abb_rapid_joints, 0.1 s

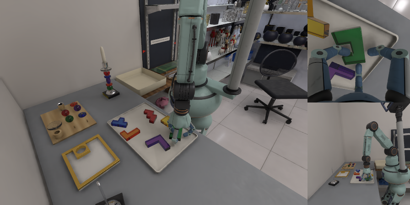R joints -28 29 136 -14 10 -41, 285 156 14, 0 0 -100, 13 99 0, 45, tips 0 -31 132, 27 15 133, -27 15 133. Torso joints 310. Base. Camera 686 435 542, -55 -61 -57, -74 68 -2
MoveAbsJ [-27.5,28.9,136.4,-13.7,10.4,-41.5], vmax, fine, tool0;
g_MoveTo 45.5;
Set_thumb [0.0,-30.6,132.5];
Set_index [26.6,15.4,132.8];
Set_middle [-26.6,15.4,132.8];
Set_torso [309.7];
Set_base [0.0,0.0,0.0];

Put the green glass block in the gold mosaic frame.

MoveAbsJ [-27.5,28.9,136.5,-13.7,10.2,-41.5], vmax, fine, tool0;
g_MoveTo 39.9;
Set_thumb [0.0,-27.7,132.5];
Set_index [21.6,12.4,132.8];
Set_middle [-21.6,12.4,132.8];
Set_base [-0.1,0.0,0.0];
